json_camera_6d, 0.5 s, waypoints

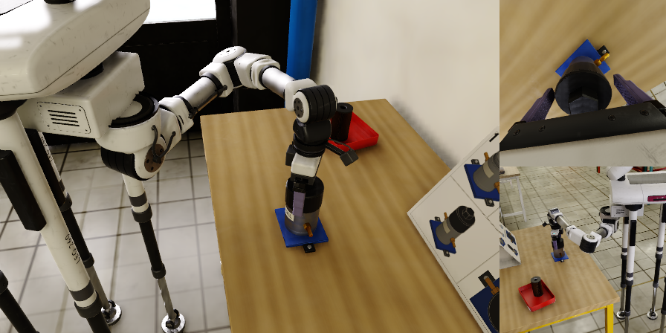R 122 58 863, 0 78 62, -33 59 -74, 110. Base. Camera 1535, 0 -78 -63
{"arm": {"position": [0.122, 0.058, 0.863], "rotation": [0.946, 0.203, -0.255, -0.325, 0.588, -0.740], "gripper": 0.110}, "base": [0.000, 0.000, 0.000]}

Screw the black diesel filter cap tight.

{"arm": {"position": [0.111, -0.014, 0.805], "rotation": [0.946, 0.202, -0.254, -0.324, 0.590, -0.740], "gripper": 0.110}, "base": [0.000, 0.000, 0.000]}
